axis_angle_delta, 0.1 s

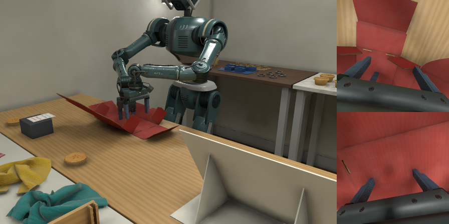R 476 -16 15, 1 0 -100, 0 100 0, 100. L 526 141 103, 0 1 -100, 100 0 0, 110. Base. Camera 1384 1257 586, -65 -68 -32, -72 69 -1

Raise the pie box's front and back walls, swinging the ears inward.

right position: -0.4 -0.6 -1.9; rotation: -0.96 0.28 0.00 2.1; gripper: 10.0
left position: -4.1 -0.2 0.4; rotation: 0.00 1.00 0.00 10.1; gripper: 11.0
base: 0.0 0.0 0.0
